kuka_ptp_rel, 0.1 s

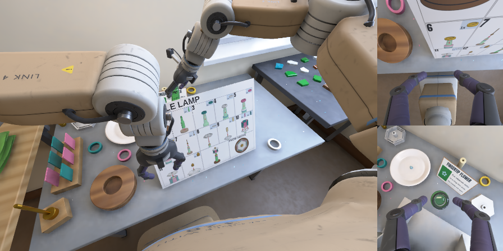R joints 107 25 -100 85 -63 -1 -148, 555 -153 205, 41 24 -88, 50 -87 0, 52, tips 0 -34 146, 0 34 146. L joints 105 -15 -93 94 -83 11 -71, 282 -22 152, 0 0 -100, 0 -100 0, 55, tips 0 37 146, 0 -35 147. Torso joints 407. Base. Head -21 51. Camera 103 -30 570, 58 -23 -78, -37 -93 0

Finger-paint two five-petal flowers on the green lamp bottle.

R: GRIP(52.3)
